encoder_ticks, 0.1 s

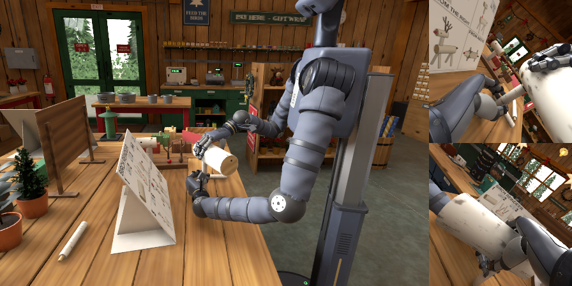R joints 15 25 -49 125 15 -53 15, 423 36 179, 28 29 -91, 62 67 41, 71, tips 16 0 125, 21 90 127, 3 82 126, -12 85 122, -28 92 108. L joints 11 23 -39 73 139 -44 -30, 450 3 86, -26 -97 -1, -97 26 1, 17, tips 15 -30 125, 24 -62 125, 6 -63 125, -10 -43 56, -22 -42 51. Torso joints 862. Base. Camera 227 934 562, 18 -93 -33, -98 -20 2
2215,2333,1493,3470,2220,1442,2220,71,16,0,125,21,90,127,3,82,126,-12,85,122,-28,92,108,2176,2312,1600,2874,3631,1546,1705,17,15,-30,125,24,-62,125,6,-63,125,-10,-43,56,-22,-42,51,862,0,0,2048

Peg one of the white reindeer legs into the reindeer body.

2207,2338,1496,3451,2236,1474,2221,56,10,40,123,21,76,128,4,68,123,-12,82,122,-26,80,112,2177,2310,1599,2871,3630,1546,1704,3,17,-39,123,23,-57,124,6,-60,124,-10,-43,56,-21,-41,51,862,0,0,2048
